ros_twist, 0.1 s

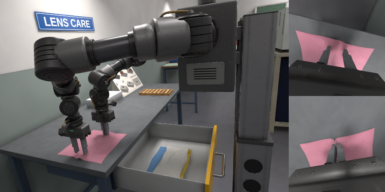R 551 70 854, 0 0 -100, -100 2 0, 5. L 554 258 865, 0 0 -100, 100 -2 0, 38. Base. Camera -13 806 1288, 39 -88 -28, -92 -37 -10

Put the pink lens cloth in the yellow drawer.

right_twist: {linear: {x: 0.000, y: 0.000, z: 0.000}, angular: {x: 0.00, y: 0.00, z: 0.00}}
right_gripper: {position: 0.007}
left_twist: {linear: {x: 0.002, y: -0.002, z: -0.012}, angular: {x: 0.00, y: 0.00, z: 0.00}}
left_gripper: {position: 0.038}
cmd_vel: {linear: {x: 0.000, y: 0.000}, angular: {z: 0.00}}
